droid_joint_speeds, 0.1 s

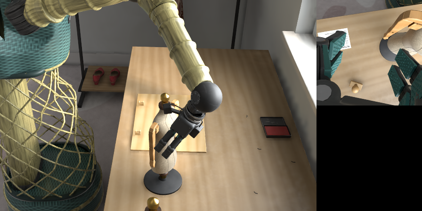R joints 117 20 -57 66 28 -87 -33, 593 -798 336, -41 20 -89, 52 85 -4, 80. Torso joints 725. Base. Camera 494 -1822 1220, 5 81 -58, 100 -5 1

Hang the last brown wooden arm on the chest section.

done
